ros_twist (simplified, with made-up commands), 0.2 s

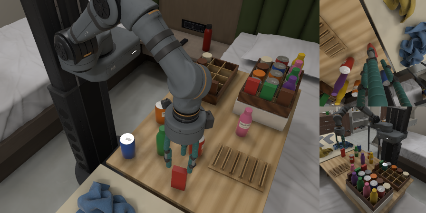R 548 -207 941, -1 1 -100, 25 -97 -1, 55. Base. Camera 719 -603 1562, -38 62 -69, 85 53 0

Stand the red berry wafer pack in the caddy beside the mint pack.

twist: {linear: {x: 0.011, y: -0.038, z: -0.016}, angular: {x: 0.01, y: 0.00, z: -0.12}}
gripper: {position: 0.055}
cmd_vel: {linear: {x: 0.000, y: 0.000}, angular: {z: 0.00}}
